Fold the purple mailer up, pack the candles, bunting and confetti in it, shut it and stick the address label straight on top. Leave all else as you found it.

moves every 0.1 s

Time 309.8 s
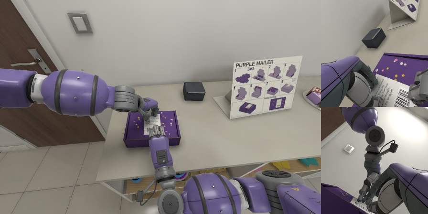C545 R493602312482549585494413549019t515530624i521563626m504564625r487565621e579592263 L489608337501600501447502415027t516473624i521431625m504431625r487430622e410531292 E500546

R534478502 L501483490
R542479507e541471497 L501486480t498502500
R546482514e543465496 L501498478t496504500
R547485519e543463492 L500509482
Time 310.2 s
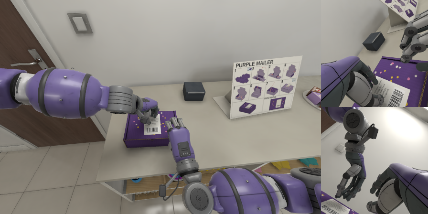C545 R507594314482549585494413549019t515530624i521563626m504564625r487565621e596580261 L489603332502600503447504415026t518472624i521431625m504431625r487430622e406530289 E500546

R547488520e539463488 L500514489
R548487520e536462485 L500513496
R547487520e532462482 L500511499
R543488518e526465481 L500510500
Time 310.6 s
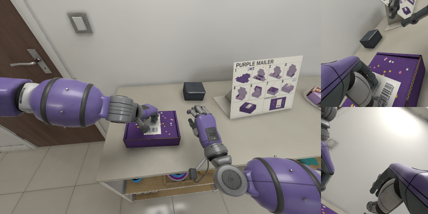C545 R531587323482550585494413549019t515530624i521563626m504564625r487565621e612563254 L489608328502600503447503415029t515475624i521431625m504431625r487430622e406533289 E500546

R527493511 L500509500
R509499504 L500511500
hold
hold
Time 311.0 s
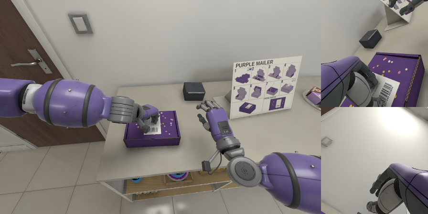C545 R538585327482549585494413549019t515530624i521563626m504564625r487565621e616558251 L489609328502600503447503415029t514476624i521431625m504431625r487430622e407534290 E500546

hold
Lt502497500m500501500
Lt502492499i500503500m500502500
Lt502491498
L498511500504500500500
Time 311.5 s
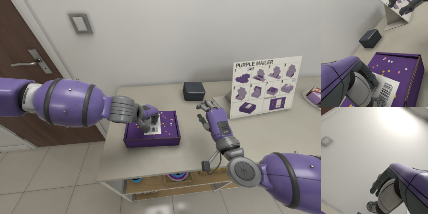C545 R538585326482549585494413549019t515530624i521563626m504564625r487565621e616558251 L489609328501600503447503416027t514475624i521433625m504433625r487430622e407534290 E500546

L499511499511500500500t502492499
L499511499512500500500t502494500
L499511501t502501501i500497500m500498500
Lt502502502e501507500
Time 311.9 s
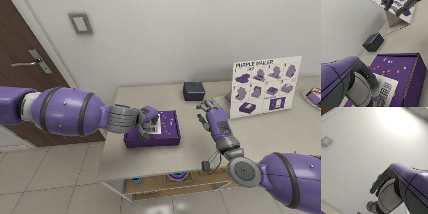C545 R538585326482549585494413549019t515530624i521563626m504564625r487565621e616558252 L489609328501599514446512417025t513473623i521434625m504433625r487430622e405537289 E500546

Lt503503502
hold
L498513502
Lt504501501
L498505502
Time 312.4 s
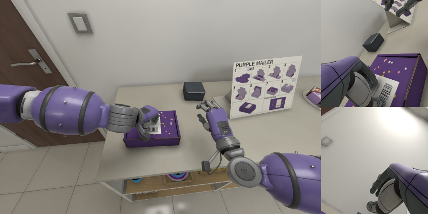C545 R538585326482549585494413549019t515530624i521563626m504564625r487565621e616558251 L489608328501599514446512417029t514475624i521431625m504431625r487430622e406536289 E500546

L498491502
L493475501501499499500t503508501i500495500m500494500r500495500
L483463498500497499500t500506500e483473487
L470466495497496500500t498504499
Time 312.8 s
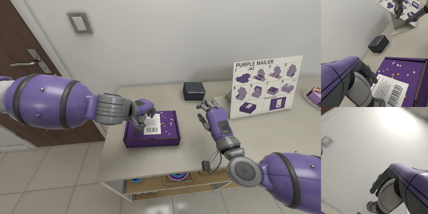C545 R538585326482549585494413549019t515530624i521563626m504564625r487565621e616558251 L484597327501599513449512415039t517481625i521427625m504426625r487426622e401530286 E500546

L458475495495495500500
L451483495494494500500
L449485494494493500500
L451486493494493500500e472492459
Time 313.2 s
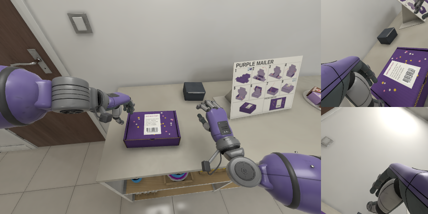C545 R538585326482549585494413549019t515530624i521563626m504564625r487565621e616558251 L465590325500600506456506410040t515481624i521426625m504425625r487425622e387524270 E500546

L450486494494494500500e475494458
L462489496496496500500
L482495498
L497499500499499501500
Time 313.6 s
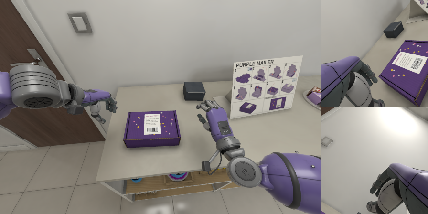C545 R538585326482549585494413549019t515530624i521563626m504564625r487565621e616558251 L449585322501600500462501408040t515481624i521426625m504425625r487425622e380523256 E500546

hold
hold
hold
hold
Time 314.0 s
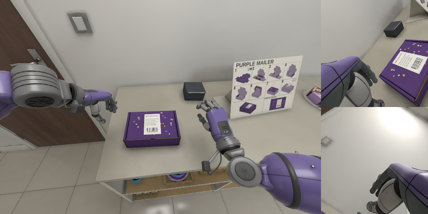C545 R538585326482549585494413549019t515530624i521563626m504564625r487565621e616558251 L450585322500600500462500407040t515481624i521426625m504425625r487425622e380522256 E500546

L500501500
hold
hold
hold
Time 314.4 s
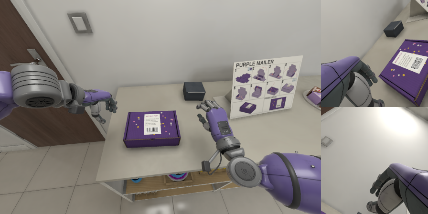C545 R538585326482549585494413549019t515530624i521563626m504564625r487565621e616558251 L450585322500600500462500407040t515481624i521426625m504425625r487425622e380522256 E500546

hold
hold
hold
hold
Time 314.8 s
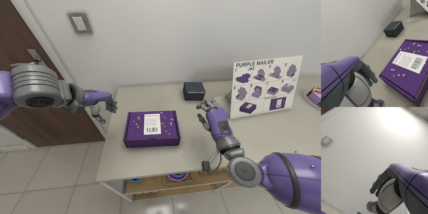C545 R538585326482549585494413549019t515530624i521563626m504564625r487565621e616558251 L450585322500600500462500407040t515481624i521426625m504425625r487425622e380522256 E500546

done
